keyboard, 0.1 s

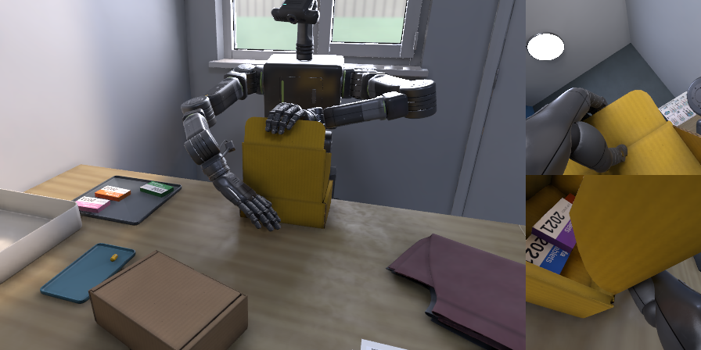R -52 509 865, 0 100 0, 89 0 -46, 29, tips 55 104 74, 27 143 97, 5 154 102, -18 145 97, -40 123 85. L 26 277 885, -45 42 -79, 20 91 37, 30, tips 14 -24 124, 21 -71 125, 4 -68 124, -12 -66 122, -28 -73 109. Base. Camera 1321, 0 40 92, 100 0 0

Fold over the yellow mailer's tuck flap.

L> a1 s4 k3 j2 thumb 0 9 2 index 0 -6 1 middle 0 -6 1 ring 0 -7 0 little 0 -5 1
